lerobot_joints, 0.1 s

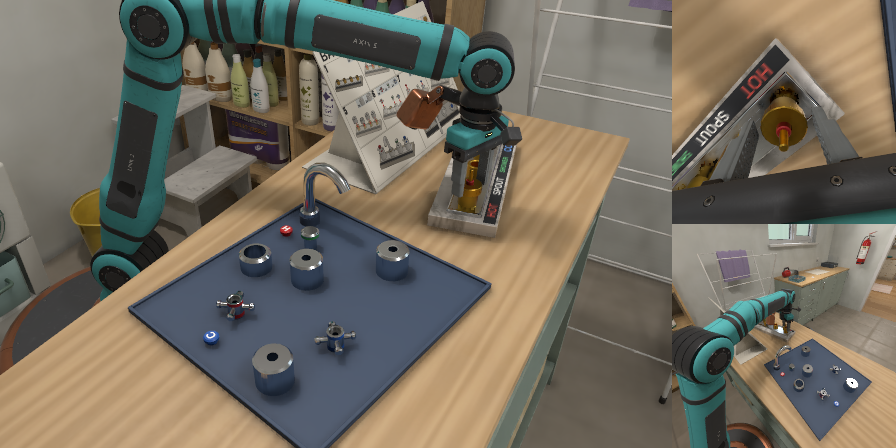R joints 11 14 86 0 80 -141, 787 -138 80, 0 0 -100, -77 -64 0, 57. Base. Camera 567 -1078 652, -2 82 -58, 100 2 -1
{"j1.pos": 10.7, "j2.pos": 14.0, "j3.pos": 85.7, "j4.pos": -0.1, "j5.pos": 80.3, "j6.pos": -140.6, "grip.pos": 52, "forward.pos": 0.0, "left.pos": 0.0, "turn_left.pos": 0.0}

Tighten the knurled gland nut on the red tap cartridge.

{"j1.pos": 10.8, "j2.pos": 13.9, "j3.pos": 85.9, "j4.pos": 0.1, "j5.pos": 79.8, "j6.pos": -140.7, "grip.pos": 15, "forward.pos": 0.0, "left.pos": 0.0, "turn_left.pos": 0.0}
